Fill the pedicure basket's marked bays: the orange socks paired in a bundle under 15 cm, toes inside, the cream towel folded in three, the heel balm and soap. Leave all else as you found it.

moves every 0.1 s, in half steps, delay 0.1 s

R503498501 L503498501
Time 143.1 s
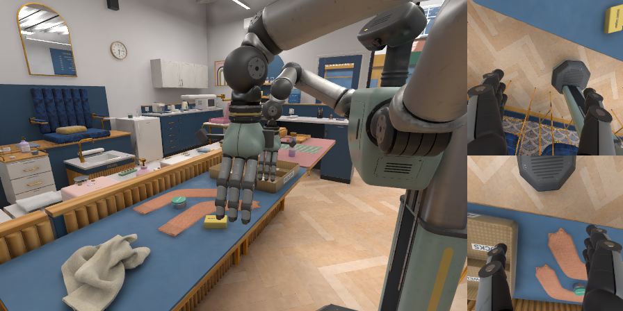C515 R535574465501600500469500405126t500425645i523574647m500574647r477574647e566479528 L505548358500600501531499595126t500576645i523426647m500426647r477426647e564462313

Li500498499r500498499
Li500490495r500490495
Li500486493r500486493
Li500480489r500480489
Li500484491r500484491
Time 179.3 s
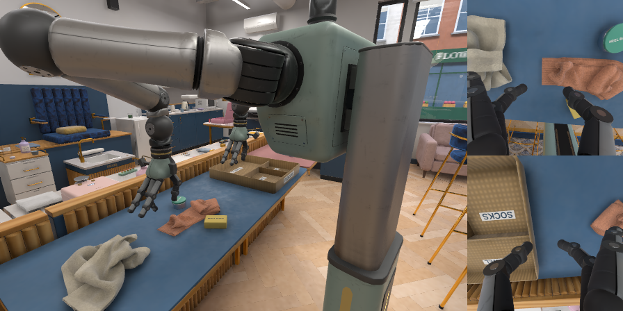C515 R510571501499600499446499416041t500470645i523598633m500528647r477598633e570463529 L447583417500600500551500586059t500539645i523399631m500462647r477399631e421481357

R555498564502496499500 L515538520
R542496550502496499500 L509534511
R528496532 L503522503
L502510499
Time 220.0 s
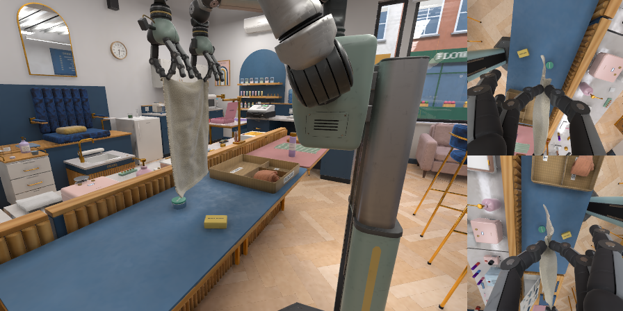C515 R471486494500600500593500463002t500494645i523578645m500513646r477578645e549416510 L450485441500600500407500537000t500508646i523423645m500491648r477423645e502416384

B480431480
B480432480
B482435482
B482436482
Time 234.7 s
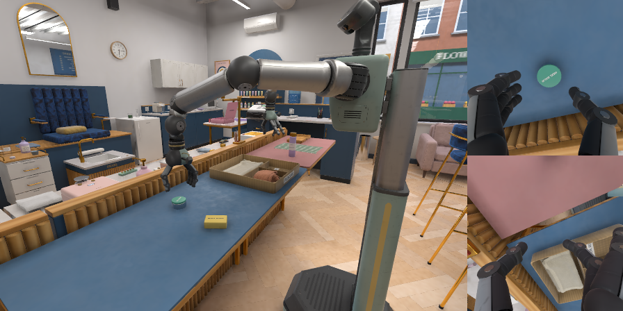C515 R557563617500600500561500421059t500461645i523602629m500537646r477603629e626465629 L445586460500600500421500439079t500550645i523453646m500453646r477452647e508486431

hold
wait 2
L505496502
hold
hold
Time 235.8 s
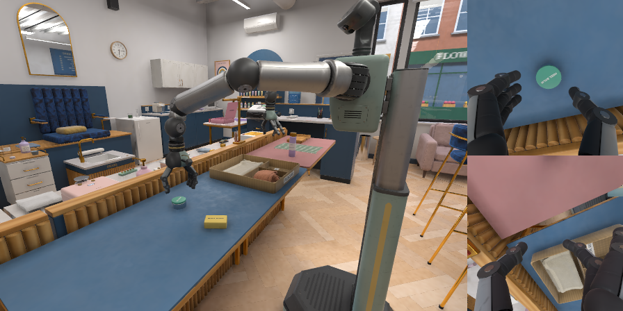C515 R557563618500600500561500421059t500461645i523602629m500537646r477603629e626465629 L445590460500600500421500439079t500550645i523453646m500452646r477452646e508489433

L500554494
L503546497
L502532499
L504522500
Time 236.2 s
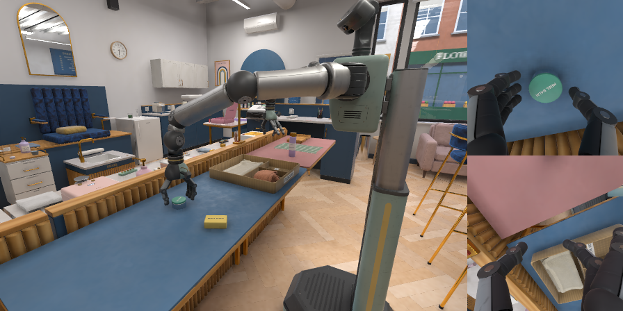C515 R557563617500600500561500421059t500461645i523602629m500537646r477603629e626465629 L443601458500600500421500439079t500550645i523453646m500452646r477452646e508497436

L504512500
R503498501
hold
hold
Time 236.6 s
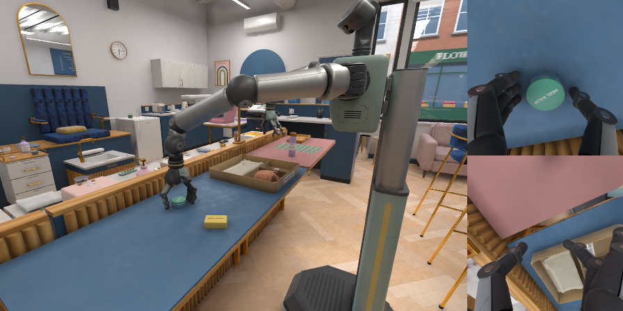C515 R557563618500600500561500421059t500461645i523602629m500537646r477603629e626465629 L443603459500600500421500439079t500550645i523453646m500452646r477452646e508498437

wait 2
Lt500497500i500504500m500504500r500504500
Lt500495500i500505500m500505500r500505500
Li500505500m500505500r500505500
Li500505500m500505500r500505500
Lt500498500i500505500m500505500r500505500
Lt500498500i500505500m500505500r500505500
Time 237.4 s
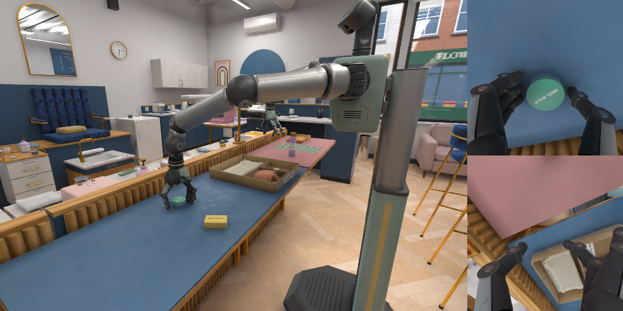C515 R557563618500600500561500421059t500461645i523602629m500537646r477603629e626465629 L443603459500600500421500439069t500546645i523458646m500458646r477457646e508498437

Lt500496500i500505500m500505500r500505500
Lt500496500i500505500m500505500r500505500
Lt500495500i500505500m500505500r500505500
Lt500495500i500505500m500505500r500505500
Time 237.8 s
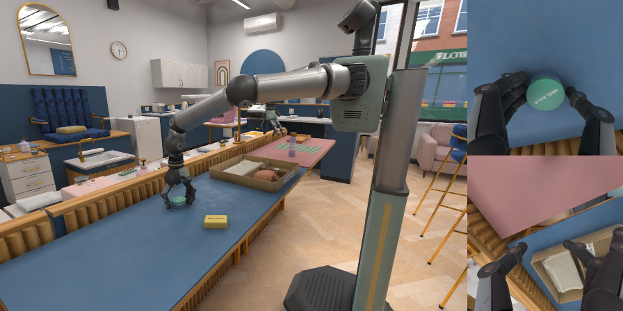C515 R557563618500600500561500421059t500461645i523602629m500537646r477603629e626465629 L443603459500600500421500439062t500543645i523463646m500463646r477462646e508498437

Lt500495500i500505500m500505500r500505500
Lt500495500i500505500m500505500r500505500
Lt500495500i500505500m500505500r500505500
Lt500500499i500505500m500499500r500505500
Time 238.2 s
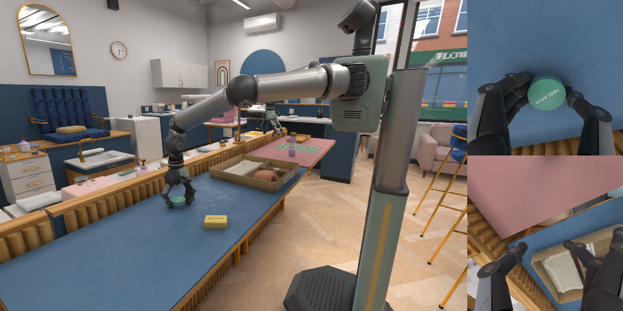C515 R557563618500600500561500421059t500461645i523602629m500537646r477603629e626465629 L443603459500600500421500439052t500538645i523469647m500468647r477468647e508498437

Li500505500m500499500r500505500
Li500505500r500505500
Li500505500r500505500
Li500505500r500505500
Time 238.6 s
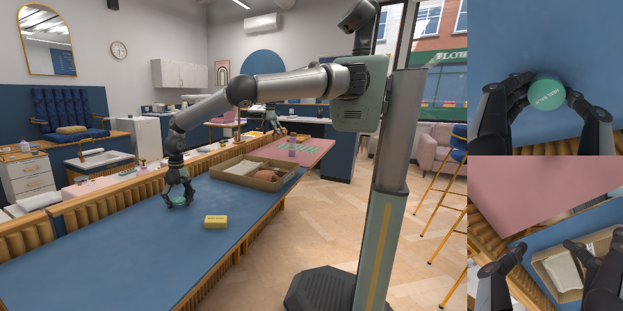C515 R557563618500600500561500421059t500461645i523602629m500537646r477603629e626465629 L443603459500600500421500439054t500538645i523475647m500467647r477474647e508498437

Li500505500r500505500
Li500499500r500505500
Li500499500r500505500
Lt500500501r500502500
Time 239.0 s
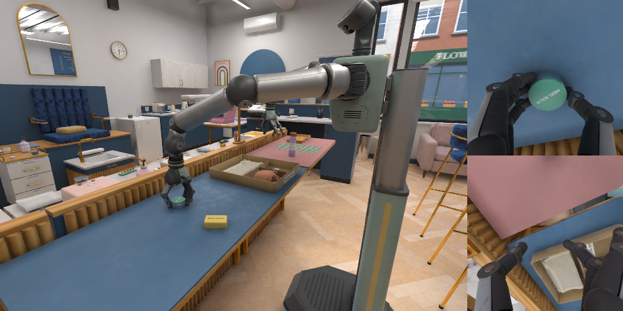C515 R557563618500600500561500421059t500461645i523602629m500537646r477603629e626465629 L443603459500600500421500439054t500539644i523477647m500467647r477478647e508498437

Lt500494500i500505499m500503499r500502499
Lt500488499i500508498m500506499r500504498
Lt500483497i500510498m500508499r500507498
Lr500507498
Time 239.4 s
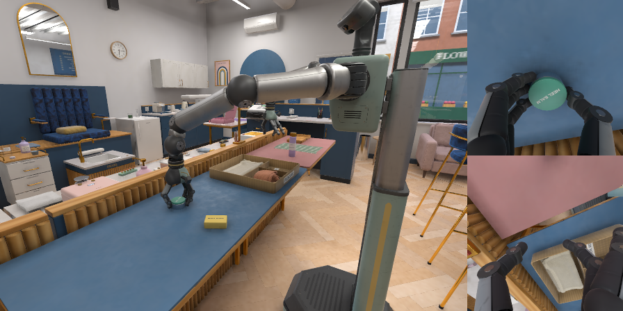C515 R557563618500600500561500421059t500461645i523602629m500537646r477603629e626465629 L443603459500600500421500439051t500538645i523477647m500469646r477480646e508498437

L504490500t500484497i500510498m500508499r500508498
L505476502i500510497
L509456505
L512434508
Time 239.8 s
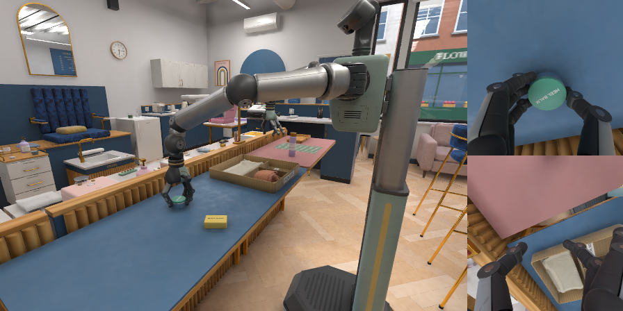C515 R557563618500600500561500421059t500461645i523602629m500537646r477603629e626465629 L444602459500600500421500439049t500537645i523478647m500469646r477480646e508497436

L521424513
L528422521500502500500
L532432524
L532440526
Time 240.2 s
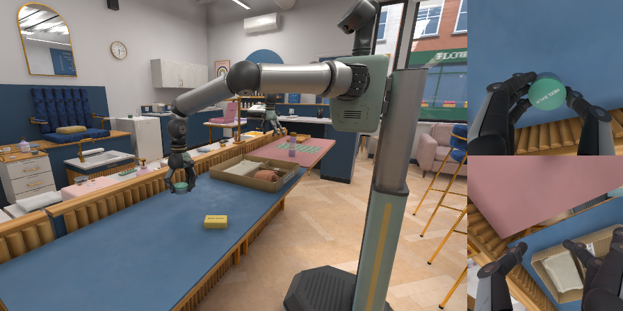C515 R557563618500600500561500421059t500461645i523602629m500537646r477603629e626465629 L448587462500600500421500439049t500537645i523478647m500469646r477481646e509488429

L526456520
hold
hold
L503498501
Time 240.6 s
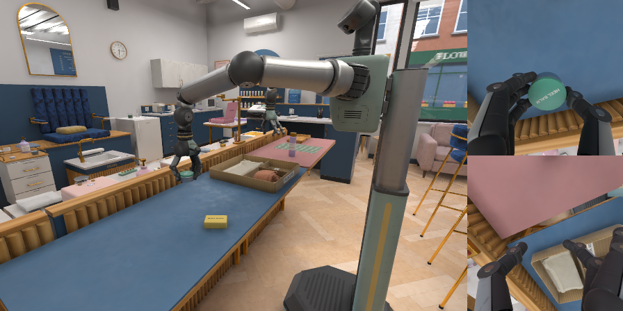C515 R557563618500600499561500421059t500461645i523602629m500537646r477603629e626465629 L452578466500600500421500439049t500537645i523478647m500469646r477481646e510484426

hold
L517496515500498500500
L542494539500496500500
L567494561501492502500e500494504
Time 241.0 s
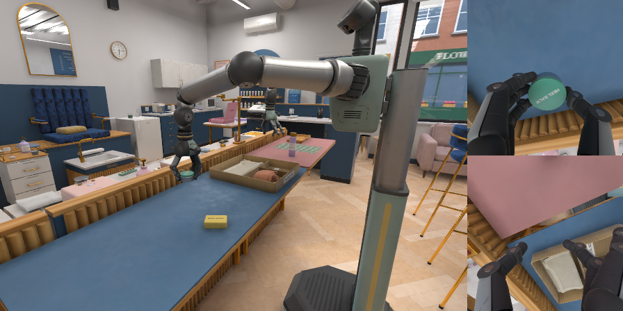C515 R557563618500600500561500421059t500461645i523602629m500537646r477603629e626465629 L454578468500600500421500438049t500537645i523478647m500469646r477481646e510484426

L583494578501490502500e499480509
L591492588501490502500e496482521
L592492591500490500500e492488534
L593496589500490500500e491494541
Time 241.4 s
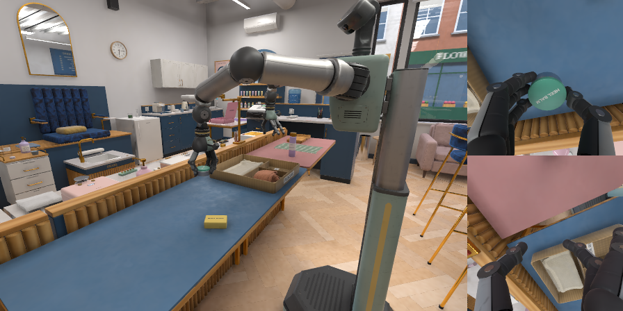C515 R557563618500600500561500421059t500461645i523602629m500537646r477603629e626465629 L472577485499600500426500433049t500537645i523478647m500469646r477481646e510480429

L591494588502490499500e491486556
L590494586502490499500e491484562
L593494587502488499500e492494568
L593494587502488499500e493502572
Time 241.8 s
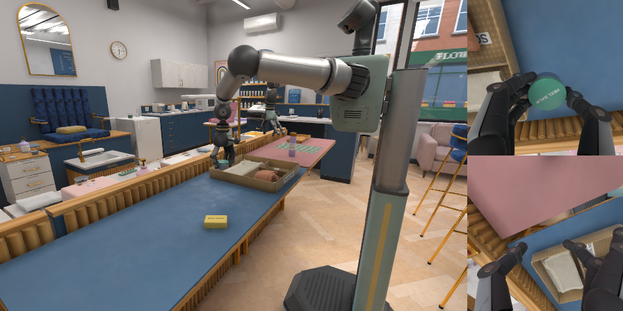C515 R557563618500600500561500421059t500461645i523602629m500537646r477603629e626465629 L492577504500600500431500427049t500537645i523478647m500469646r477481646e508477440

L591494588502490499500e499486587
L593494589502490499500e504480592
L590494586500490500500e507496595
L593494587500490500500e510508596
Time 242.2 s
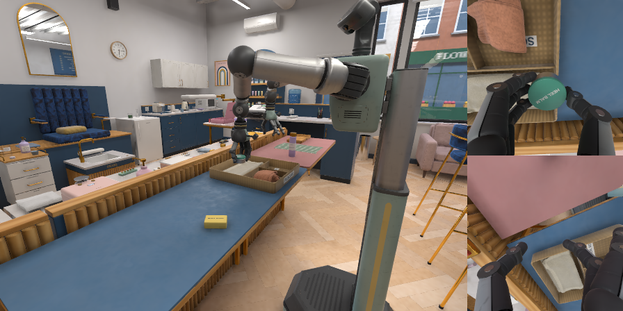C515 R557563618500600499561500421059t500461645i523602629m500537646r477603629e626465629 L511576523500600500437500422049t500537645i523478647m500469646r477481646e508475459

L593494589502490499500e517506599
L592498585502490499500e531486604
L591502583502490499500e537490604
L592510585502492499500e541508602
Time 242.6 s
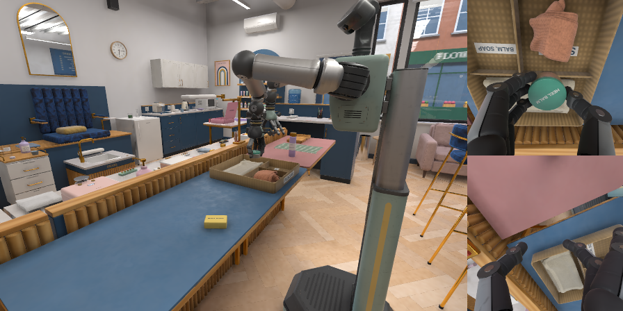C515 R557563618500600499561500421059t500461645i523602629m500537646r477603629e626465629 L531576542500600499443499418049t500537645i523478647m500469646r477481646e515474482

L589522582e547526602
L584538576e547536593
L570550564502498499500
L550558542
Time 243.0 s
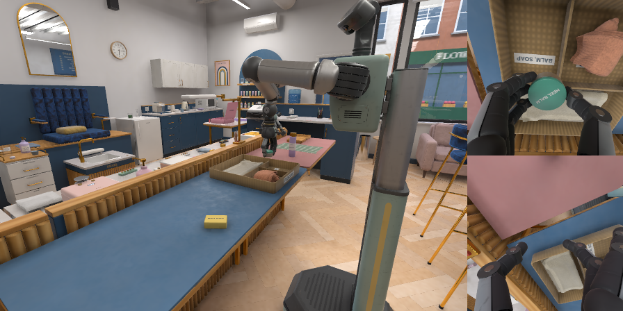C515 R557563618500600499561500421059t500461645i523602629m500537646r477603629e626465629 L548581558500600499446499416049t500537645i523478647m500469646r477481646e522478498

L525560518
L505552502
L500542496
L500534496
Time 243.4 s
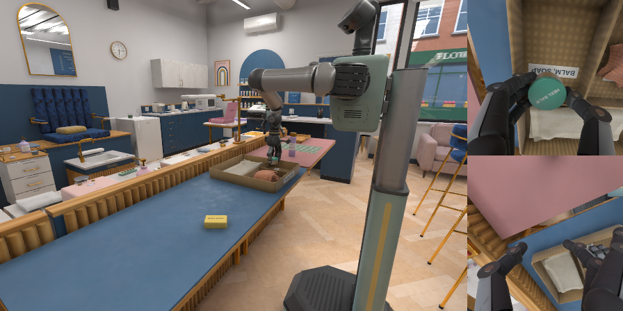C515 R557563618500600499561500421059t500461645i523602629m500537646r477603629e626465629 L554595565500600500446500416049t500537645i523478647m500469646r477481646e528489506

L500532496
L500540496
L500544496
L500546496
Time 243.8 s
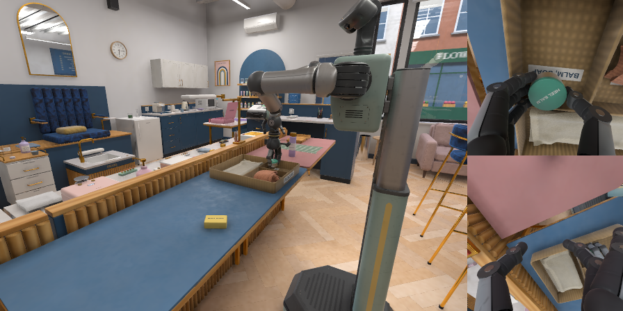C515 R557563617500600500561500421059t500461645i523602629m500537646r477603629e625465629 L554596565502600504446505416049t500537645i523478647m500470645r477481646e526490504

L499500503498500501500
L499500503496500502500
R501498502
hold
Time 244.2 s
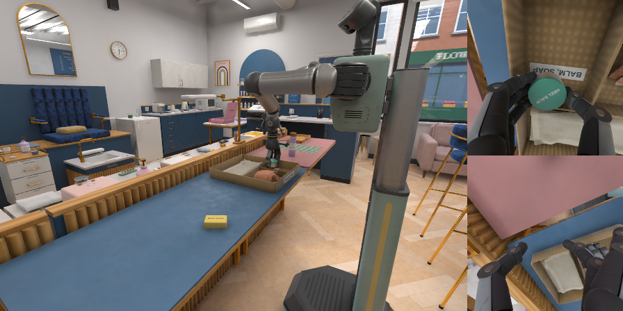C515 R556564618500600499561499421059t500461645i523602629m500537646r477603629e626465629 L553596566504600508446509416049t500537645i523478647m500470646r477481646e524491501

hold
L505500496
L503500497
L501498497
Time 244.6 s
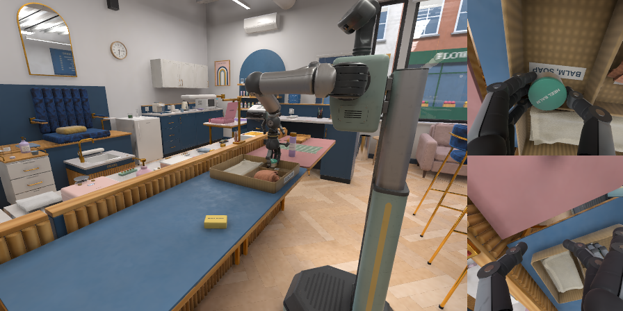C515 R557563618500600499561500421059t500461645i523602629m500537646r477603629e626465630 L553596566503600506446507416049t500537645i523478647m500470646r477481646e525491502

L500498496
L500496496
hold
L499496492496500502500
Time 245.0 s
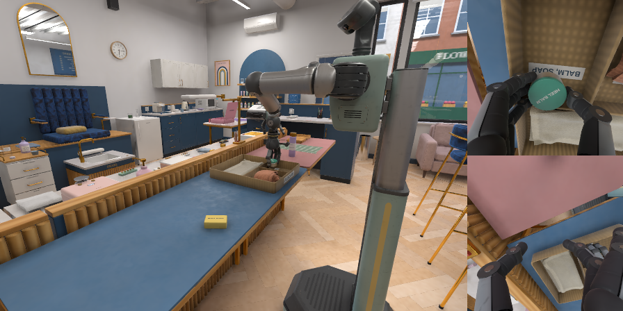C515 R557563618500600499561500421059t500461645i523602629m500537646r477603629e626465630 L553596566503600505446506416049t500537645i523478647m500470646r477481646e525491502

L495492483495500504500
L492496475493500505500
L493504473493500505500
L495514478493500503500
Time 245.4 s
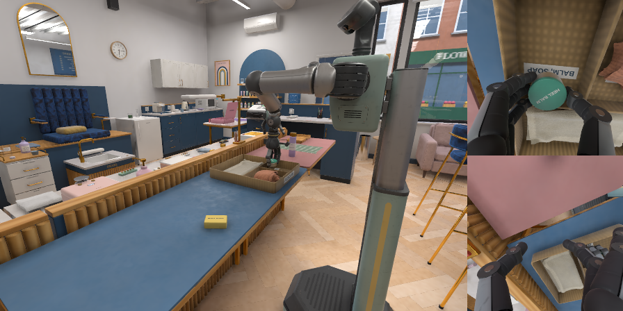C515 R557563618500600499561500421059t500461645i523602629m500537646r477603629e626465629 L552595563501600502446502416049t500537645i523478647m500470646r477481646e525490503

L497522488
L500524496
L501520497
L501510497
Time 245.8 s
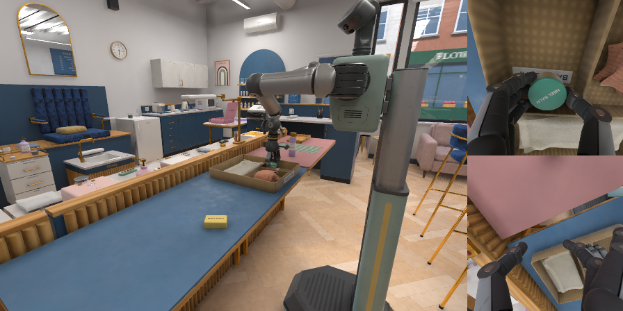C515 R557563618500600499561500421059t500461645i523602629m500537646r477603629e626465629 L552600560500600499446499416049t500537645i523478647m500470646r477481646e525492503

hold
hold
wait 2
L501500497
L500500496
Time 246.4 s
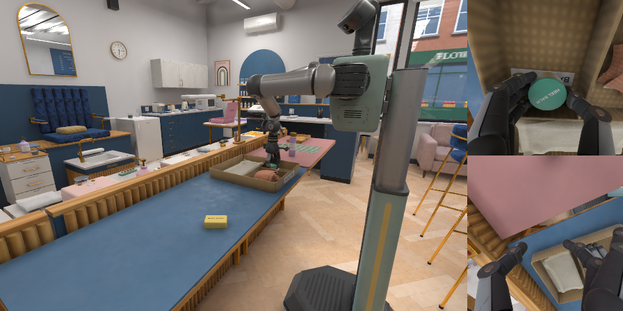C515 R557563618500600499561500421059t500461645i523602629m500537646r477603629e626465629 L552601560499600499446499416049t500537645i523478647m500470646r477481646e526493504

L500500494
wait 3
Lt500492499i500505499m500504499r500504499
L498498496t500499500i500501500m500501500r500501500
L498496494t500501500i500499500m500499500r500499500
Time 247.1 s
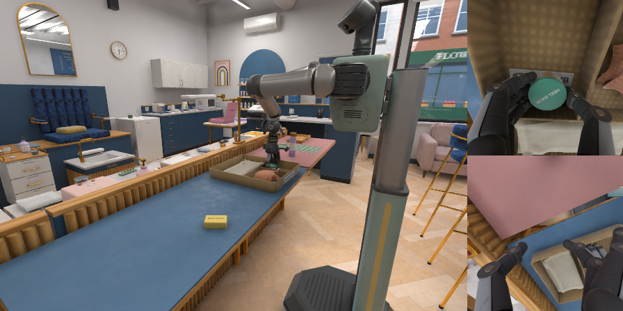C515 R557563618500600499561500421059t500461645i523602629m500537646r477603629e626465629 L551602560499600499446499416050t500537645i523478647m500470646r477481646e525493503

hold
L500498496t500501500i500499500m500499500r500499500
L500498494i500499500m500498500r500498500
L500498494t500505500i500495500m500495500r500494500
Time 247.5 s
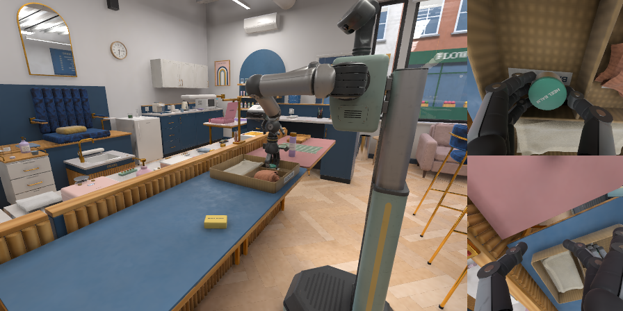C515 R557563618500600499561500421059t500461645i523602629m500537646r477603629e626465629 L551602559499600499446499416053t500540645i523476647m500468646r477479647e525493503

L498492494t500509500i500487499m500492500r500487500e499492498
L498470496t500513499i500483499m500491500r500483500e497476499
L497444493t500513499m500494500r500484500e494460492
L486414478t500511499i500492500
